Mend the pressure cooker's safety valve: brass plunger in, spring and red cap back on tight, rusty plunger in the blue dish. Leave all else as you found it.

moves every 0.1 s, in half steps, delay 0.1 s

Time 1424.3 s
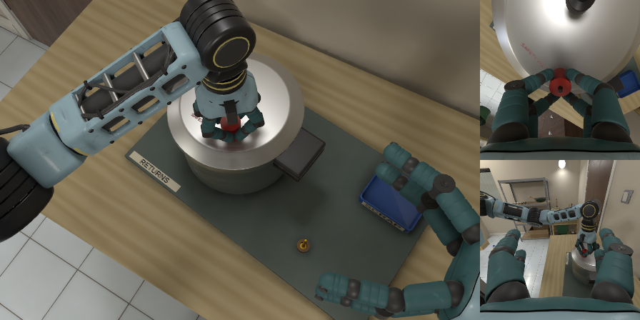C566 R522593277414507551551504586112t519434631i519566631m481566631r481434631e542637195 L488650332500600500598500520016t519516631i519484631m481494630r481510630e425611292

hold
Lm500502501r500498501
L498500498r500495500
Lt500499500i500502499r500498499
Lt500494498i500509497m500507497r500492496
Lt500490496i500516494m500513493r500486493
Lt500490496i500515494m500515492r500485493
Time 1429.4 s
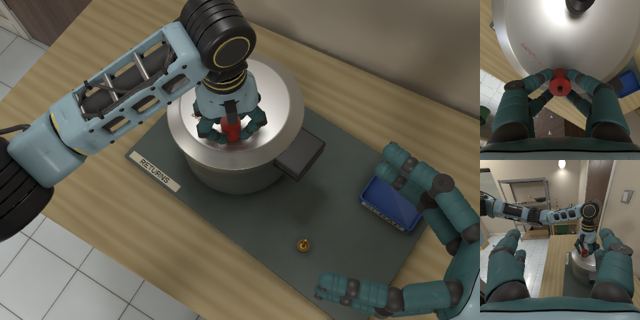C566 R522593277414507551551504586112t519434631i519566631m481566631r481434631e542637195 L489650332500600500598500520015t518515631i519484632m481485631r481516631e425611291

Lt500501499i500500499m500505500r500496500
Li500500499r500496500
Lm500505500r500496500
Lm500505500r500496500
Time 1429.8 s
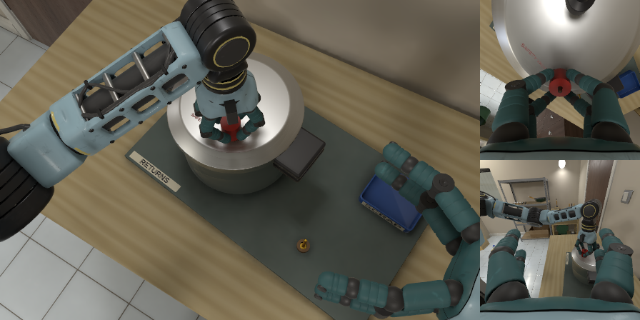C566 R522593277414507551551504586112t519434631i519566631m481566631r481434631e542637195 L488650332500600500598500520016t518516631i519484631m481489631r481511631e425611291

Lt500501500m500505500r500496500
Lm500505500r500496500
Lr500495500
Lm500502499r500497500
Lt500496499i500507498m500507496r500494497
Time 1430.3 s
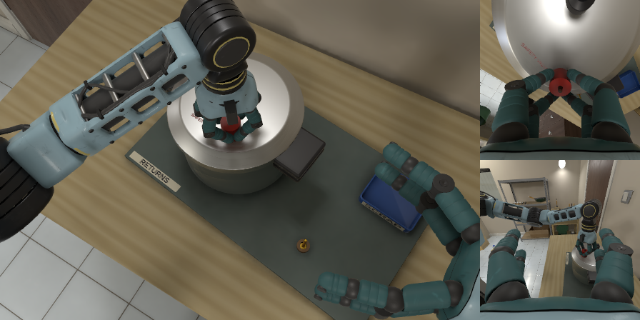C566 R522593277414507551551504586112t519434631i519566631m481566631r481434631e542637195 L489650332500600500598500520016t518517631i519485631m481493631r481507631e425611291

Lt500492497i500514495m500514493r500488493
Lt500489496i500518492m500518490r500484491
Lt500494498i500511495m500512494r500490494
Lt500494498i500512495m500510495r500491496
Li500511496m500509496
Lr500492496
Lt500493498i500513495m500511494r500490495
Lt500494498i500511495m500509495r500492496
Li500512495m500510494r500491495
Lm500509495r500492496
hold
Lt500497499i500506498m500505498r500496498
Lt499500500i500499500m500500501r500501500
Lt500502500i500498500m500498500r500502500
Lt500504500i500497500m500496500r500504500
hold
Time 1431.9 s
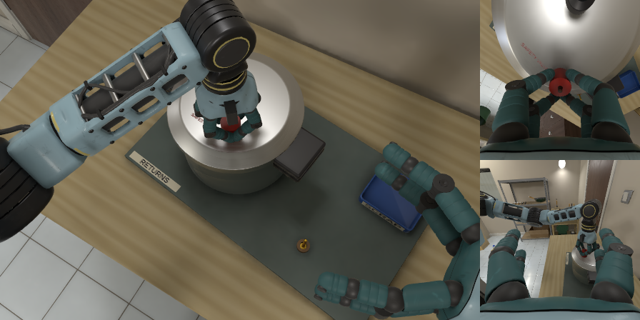C566 R522593277414507551551504586112t519434631i519566631m481566631r481434631e542637195 L489650332500600500598500520016t519516630i519484631m481496630r481505629e425611291

Lm500497500r500503500
Lt500498500i500499500r500502500
Lt500496500r500501500
hold
hold
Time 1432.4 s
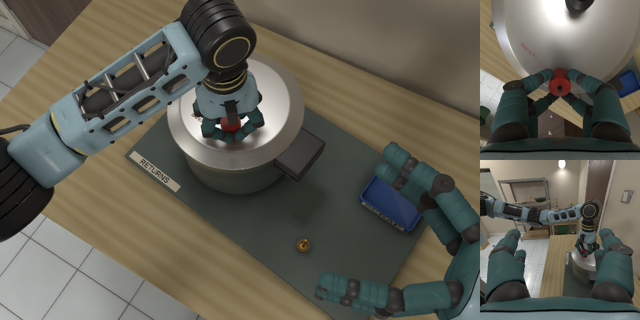C566 R522593277414507551551504586112t519434631i519566631m481566631r481434631e542637195 L489650332500600500598500520018t519516630i519482631m481493630r481509629e425611291

Li500501500
hold
Lt500502501i500505500m500502501r500499502
hold
Li500500501m500503501r500498501
Li500499500r500496500
Lt500497499i500505498m500503498r500496498
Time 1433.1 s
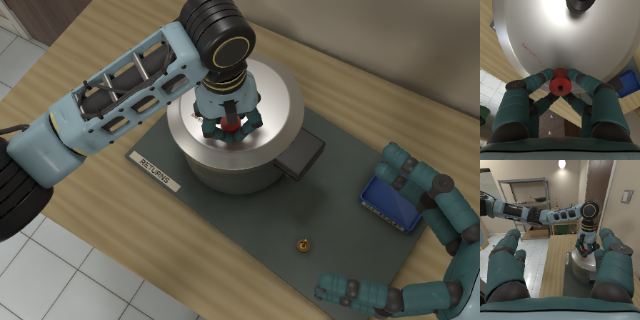C566 R522593277414507551551504586112t519434631i519566631m481566631r481434631e542637195 L488649332500600500598500520017t519517631i519484631m481494631r481508631e425611291

Lt500493497i500512495m500509495r500490495
Lt500491497i500514495m500512494r500488494
Li500513495
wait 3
Lt500496499i500509497m500509496r500492496
Lt500499500i500503499m500503499r500497499
Lt500501500i500499500m500499500r500501500
Lt500503500i500497500m500497500r500503500
Lt500504500i500497500m500496500r500504500
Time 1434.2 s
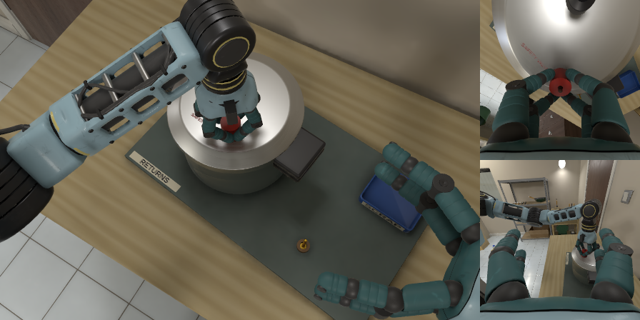C566 R522593277414507551551504586112t519434631i519566631m481566631r481434631e542637195 L489650332500600500598500520016t519516630i519484631m481494631r481508631e425611291

Lt500503500
Lt500500499i500498500
Lt500497500m500498500
Lt500497500
Li500502500
hold
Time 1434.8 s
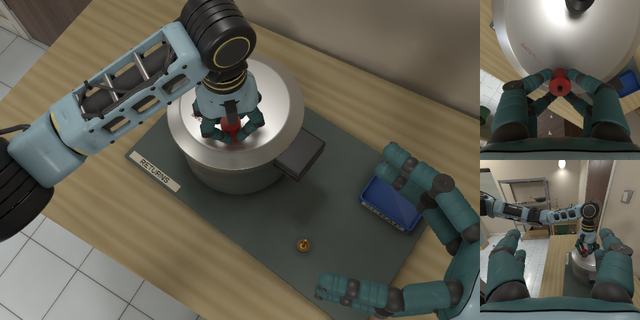C566 R522593277414507551551504586112t519434631i519566631m481566631r481434631e542637195 L489650332500600500598500520016t519516630i519483631m481490631r481512631e425611291

hold
Lt499497501i500505500m500504500r500496500
hold
Lt500502500i500501500m500504500r500496500
Li500499500m500504500r500495500
Lt500498499i500502499m500501499r500499499
Lt500493499i500509497m500507497r500494497
Lt500490497i500514495m500511494r500489494
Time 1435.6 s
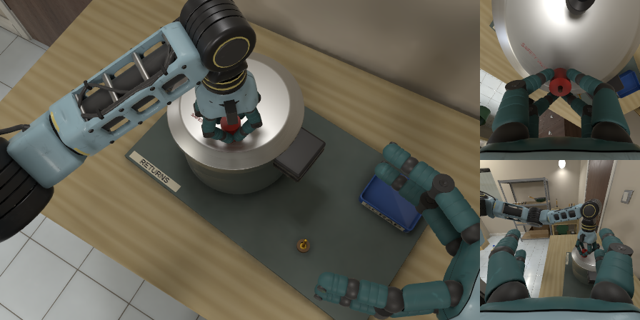C566 R522593277414507551551504586112t519434631i519566631m481566631r481434631e542637195 L489650332500600500598500520014t519515631i519485631m481493631r481508631e425611291

Lt500491497i500514495m500512494r500488494
Lr500489495
hold
hold
Lt499492497i500513494m500506497r500495497
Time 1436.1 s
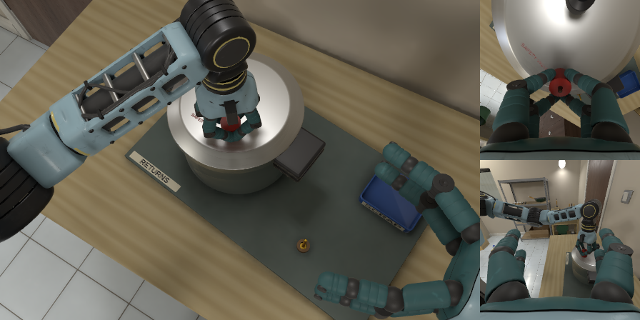C566 R522593277414507551551504586112t519434631i519566631m481566631r481434631e542637195 L489650332500600500598500520013t519515631i519485631m481496629r481504629e425611291

Lt500494498i500510496m500505498r500496498
Lt500498499i500503499m500502499r500499499
Lt500501500i500499500m500499500r500501500
Lt500503500i500497500m500497500r500503500
Lt500505500i500496500m500495500r500505500
Lt500504500r500504500
Lt500502500i500497500r500503500
Lt500498500i500499500m500498500r500502500
Li500501500
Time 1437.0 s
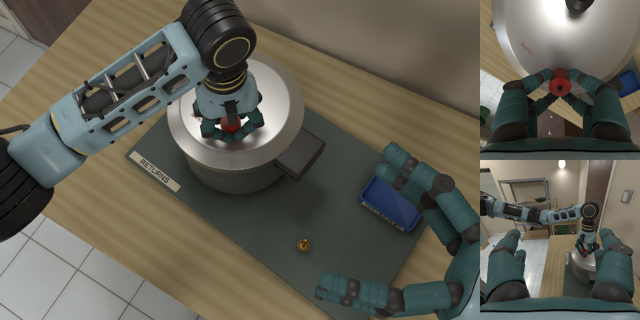C566 R522593277414507551551504586112t519434631i519566631m481566631r481434631e542637195 L489650332500600500598500520021t519518631i519481631m481492629r481509629e425611291

hold
Lm500499500
hold
Lt499496500i500505500m500500502r500500502
Lm500501502
Lt500498501i500505500r500499502
Lt500501500i500500499m500504501r500497501
Lm500505500r500496500
Lt500498499i500503499m500501499r500499499
Lt500492498i500510497m500506497r500494497
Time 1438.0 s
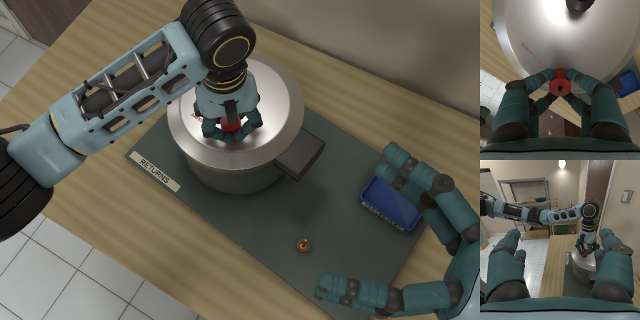C566 R522593277414507551551504586112t519434631i519566631m481566631r481434631e542637195 L489650332500600500598500520013t519515631i519485631m481493631r481508631e425611291

Lt500489496i500516495m500511494r500488494
Lm500512494
Lt500492497i500513495
Li500513495m500509495
Lm500507497r500494497
hold
Lm500508496r500493496
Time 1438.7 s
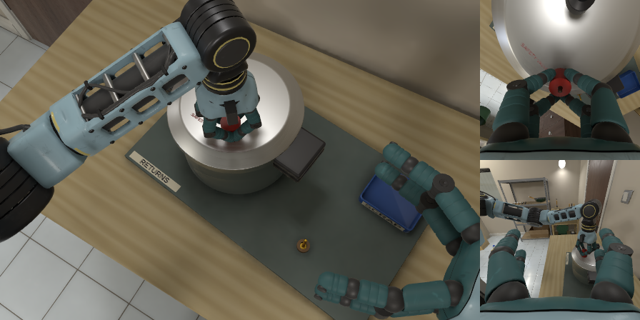C566 R522593277414507551551504586112t519434631i519566631m481566631r481434631e542637195 L489650332500600500598500520013t519514631i519486631m481497630r481504629e425611291

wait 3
Lt500496499i500507498m500504498r500496498
Lt500501500i500499500m500500501r500500501
Lt500502500i500498500m500498500r500502500
Lt500504500i500496500m500496500r500504500
Lt500504500i500496500m500495500r500505500
Lm500495500r500505500
Lt500499500
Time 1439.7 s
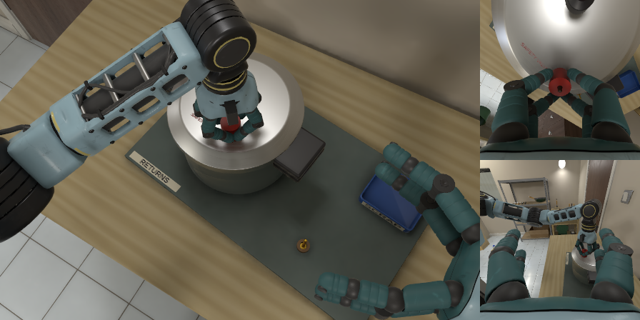C566 R522593277414507551551504586112t519434631i519566631m481566631r481434631e542637195 L489650332500600500598500520021t519519631i519481631m481492630r481509629e425611291

Li500501500
hold
Lr500499500
Lr500499500
hold
Lt499495500i500506500m500501501r500499502
Lm500502501
Lt499498500i500506499r500498501
Lt500501500i500500499m500503501r500496501
Lm500504500r500495500
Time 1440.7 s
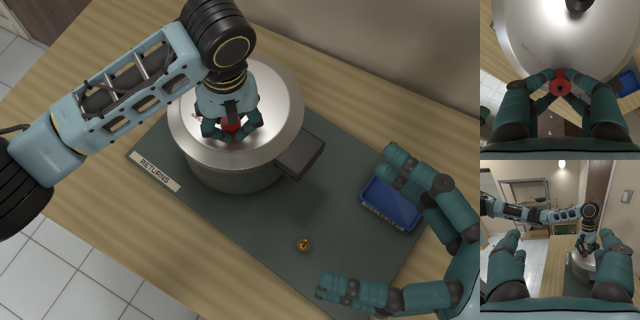C566 R522593277414507551551504586112t519434631i519566631m481566631r481434631e542637195 L489649332500600500598500520015t519516632i519484632m481492631r481508632e425611292

Lt500495499i500507498m500503499r500497499
Lt500490496i500514495m500508495r500492495
Lt500489496i500516494m500511494r500489494
Lt500491496
hold
Lt499491497m500507497r500493497
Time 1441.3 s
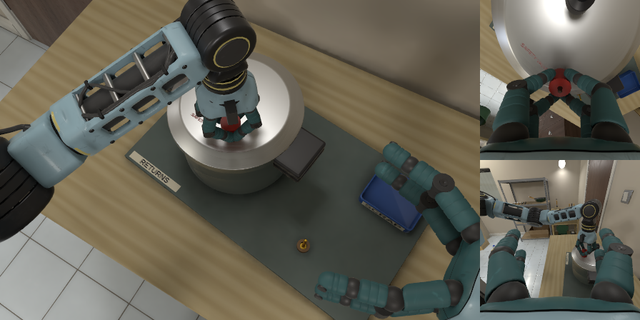C566 R522593277414507551551504586112t519434631i519566631m481566631r481434631e542637195 L489650332500600500598500520012t519514631i519486631m481496629r481504630e425611291

Li500515494
hold
Li500516493m500507496r500493496
Lt500490496m500508496r500492496
Li500517493
Lt500492497i500513495m500506497r500494497
Lt500497499i500504499m500502499r500498499
Lt500501500i500499500m500499500r500501500
Lt500503500i500497500m500497500r500503500
Lt499505500i500495500m500495500r500505500
Lt499506500i500495500m500487501r500513501
Li500495499m500485501r500515501
Lt500499500i500500499m500488501
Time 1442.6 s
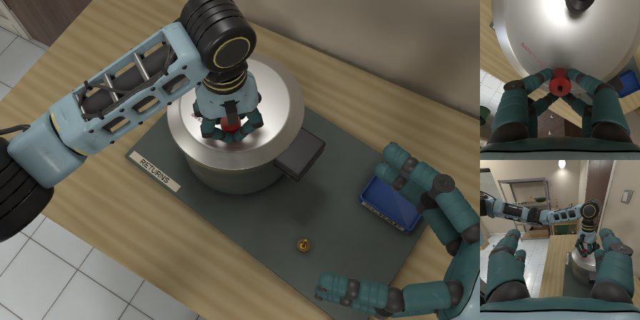C566 R522593277414507551551504586112t519434631i519566631m481566631r481434631e542637195 L489650332500600500598500520023t519520631i519481631m481488630r481512630e425611291

Lt500498500i500502500m500496501r500504501
hold
Lr500498500
Lm500501500r500499500
Lt500495500i500505500m500505500r500495500
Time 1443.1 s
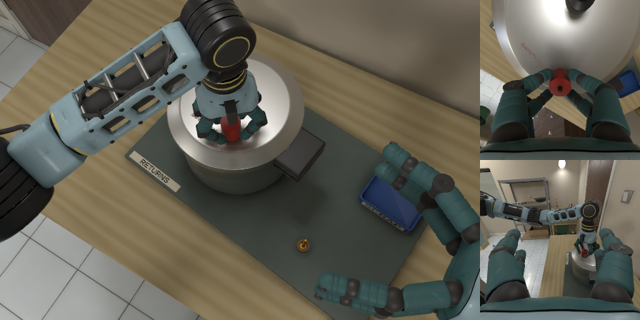C566 R522593277414507551551504586112t519434631i519566631m481566631r481434631e542637195 L489650332500600500598500520020t519518631i519482631m481481631r481518631e425611291

Li500505500r500495500
Lt500495500i500505500m500505500r500495500
Lt500501500i500501500m500505500r500495500
Li500500499m500505500r500495500
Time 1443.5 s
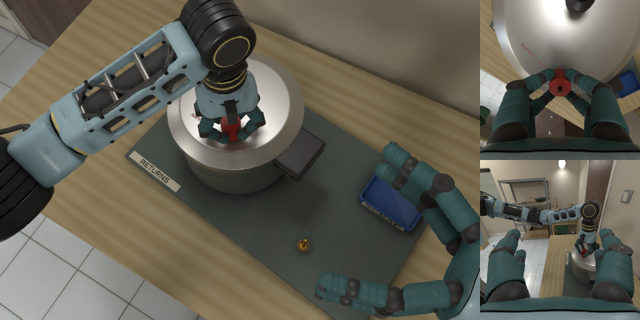C566 R522593277414507551551504586112t519434631i519566631m481566631r481434631e542637195 L489650332500600500598500520014t519515632i519485632m481487631r481513631e425611291

Lm500505500r500495500
Lm500505500r500495500
Lm500505500r500495500
Lm500505500r500495500
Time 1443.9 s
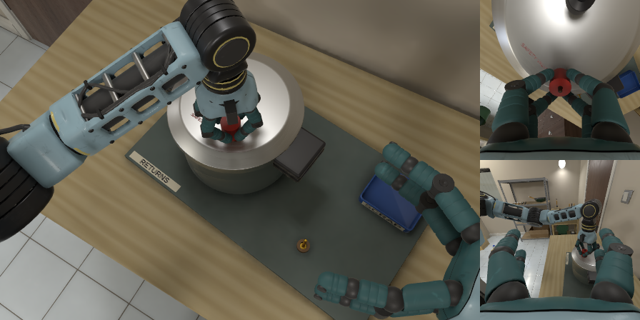C566 R522593277414507551551504586112t519434631i519566631m481566631r481434631e542637195 L489650332500600500598500520016t519517631i519484631m481492631r481508632e425611291

Lt500495498i500507498m500506497r500494497
Lt500490496i500514495m500512493r500488493
Lt500488495i500518492m500516490r500483490
Lt500493497i500512495m500510494r500489494
Lm500505497r500494497
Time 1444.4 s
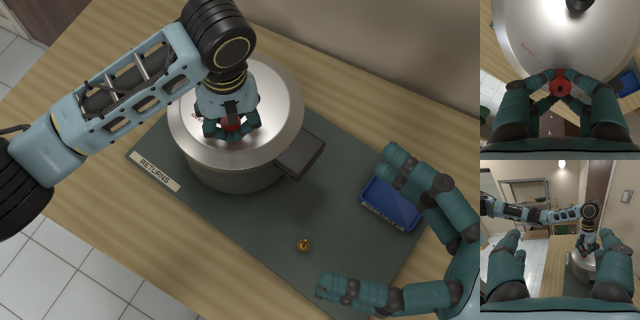C566 R522593277414507551551504586112t519434631i519566631m481566631r481434631e542637195 L489650332500600500598500520013t519514630i519486631m481497629r481503629e425611291

Lt499494498m500507497r500493496
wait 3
Lt500495499i500508497m500505498r500494498
Lt500498499i500503499m500502499r500498499
Lt500501500i500499500m500499500r500501500
Lt500503500i500497500m500497500r500503500
Lt500504500i500497500m500496500r500504500
hold
hold
Lt500497500
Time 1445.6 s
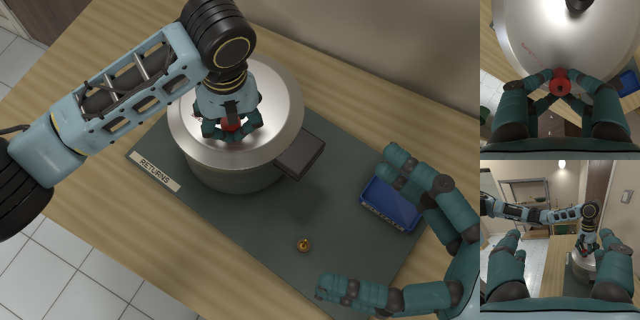C566 R522593277414507551551504586112t519434631i519566631m481566631r481434631e542637195 L489650332500600500598500520019t519517630i519482631m481493629r481508629e425611291

Lm500499500r500501500
Li500502500
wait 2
Lt500501501i500504501m500500502r500499502
Li500499500
Lt500501500i500499500m500501501r500498501
Lm500504501r500496501
Lt500496499i500506499m500503499r500496499
Lt500493498i500512497m500508496r500492496
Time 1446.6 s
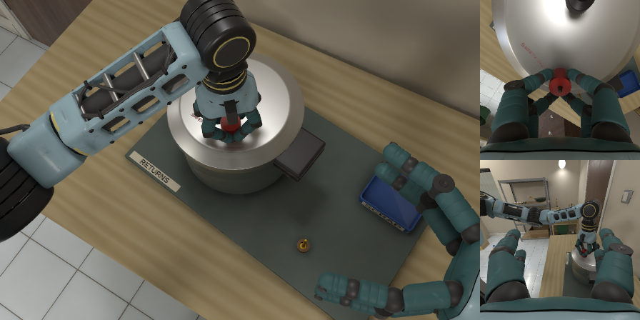C566 R522593277414507551551504586112t519434631i519566631m481566631r481434631e542637195 L489649332500600500598500520017t519517631i519483631m481493632r481507632e425611291

Li500510497m500507496
Lt500494498i500511496m500508496r500491495
Lt500493497i500512495m500510495r500490494
Lr500489494
Li500513495m500511495
hold
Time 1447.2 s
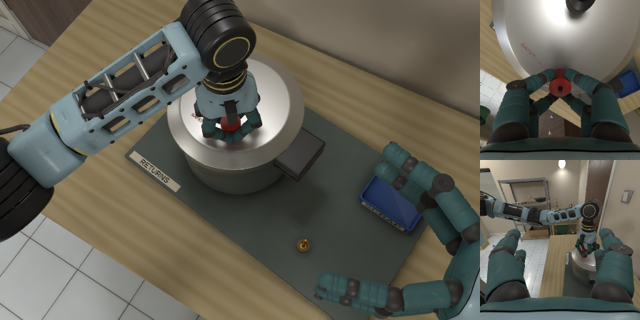C566 R522593277414507551551504586112t519434631i519566631m481566631r481434631e542637195 L489650332500600500598500520011t519514630i519486631m481497629r481503629e425611291

Lt499493498m500506497r500493497
Lm500507496r500492496
hold
Lt500497499i500506498m500504498r500496498
Lt501500500i500501500m500500501r500501500
Lt500502500i500498500m500498500r500503500
Lt500504500i500496500m500496500r500504500
hold
Lm500496500r500503500
Lt500499500r500503500
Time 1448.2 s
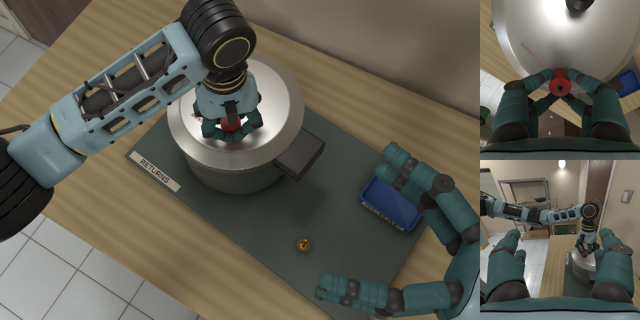C566 R522593277414507551551504586112t519434631i519566631m481566631r481434631e542637195 L489650332500600500598500520020t519518630i519482631m481492629r481508629e425611291

Lt500497499i500501499r500502500
hold
Lt500499500i500501500
Lr500499500
Lt500499500
Lt499497501i500504500m500501502r500499502
hold
Lt499502500i500505500m500502501r500498501
Lt500503500i500499500m500504500r500496500
Lt500496499i500504499m500504499r500497499
Lt500490497i500510496m500508496r500491496
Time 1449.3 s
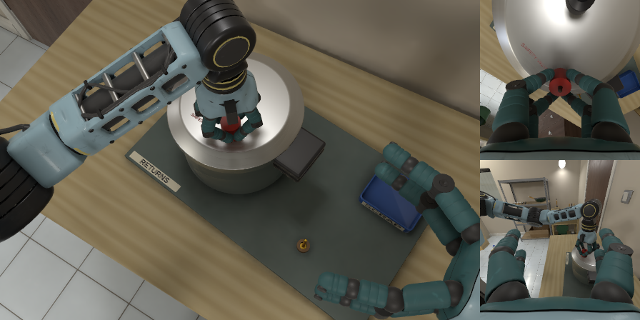C566 R522593277414507551551504586112t519434631i519566631m481566631r481434631e542637195 L488649332500600500598500520016t519517631i519484631m481493631r481507631e425611291

Lt500489497i500514495m500512494r500488494
Li500513495m500511494r500489494
hold
hold
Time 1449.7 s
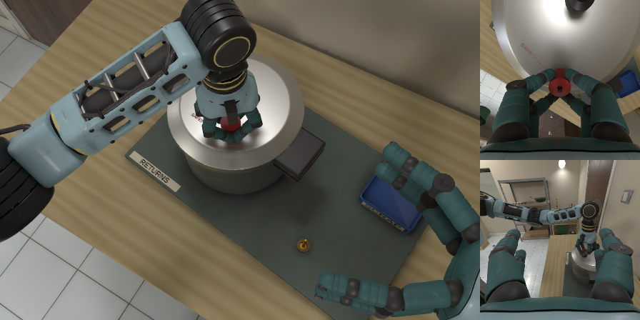C566 R522593277414507551551504586112t519434631i519566631m481566631r481434631e542637195 L489650332500600500598500520011t519513631i519486631m481497629r481503629e425611291

Li500513495m500507497r500494498
Lm500508496r500493497
hold
Lr500492496
Li500514494m500509495
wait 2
L496498498t500491496r500491495
Lt500493498i500511496m500507497r500493497
Lt500498499i500504499m500502499r500498499
Lt500501500i500499500m500499500r500501500
Lt500503500i500497500m500497500r500503500
Lt500505500i500495500m500495500r500505500
hold
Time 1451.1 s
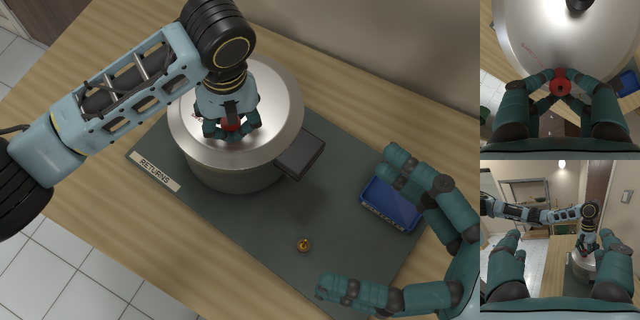C566 R522593277414507551551504586112t519434631i519566631m481566631r481434631e542637195 L488650332500600500598500520016t519516631i519484631m481495629r481505629e425611292

Lm500496500
L498500500t500498500i500502500r500502500
Lm500499500r500502500
hold
